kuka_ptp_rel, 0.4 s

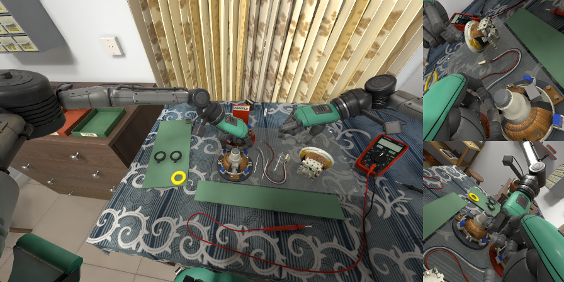R joints 89 38 -84 71 138 -73 -86, 543 -75 106, -9 33 -94, -26 90 34, 22, tips 17 21 106, 17 73 108, 6 44 74, -10 40 66, -22 39 59. L joints 103 47 -108 97 116 -41 -45, 519 80 49, 1 -4 -100, -19 98 -4, 8, tips 17 -31 106, 19 -62 109, 7 -45 63, -10 -43 56, -22 -42 51. Torso joints 180. Base. Head 18 36. Camera 172 27 472, 63 25 -73, 30 -95 -6

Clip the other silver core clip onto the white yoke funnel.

R: PTP_REL {A1 -0.03, A2 -0.18, A3 0.00, A4 -0.38, A5 0.04, A6 -0.15, A7 -0.12}
R: GRIP(22.1)
L: PTP_REL {A1 -1.12, A2 -0.35, A3 0.10, A4 -0.87, A5 -0.04, A6 0.39, A7 -0.83}
L: GRIP(0.0)
L: SET_thumb({thumb_x 1.6, thumb_y -7.3, thumb_z -6.1})
L: SET_index({index_x 2.0, index_y 6.9, index_z -6.0})
L: SET_middle({middle_x 0.0, middle_y -1.1, middle_z -1.7})
L: SET_ring({ring_x 0.1, ring_y 0.1, ring_z -1.1})
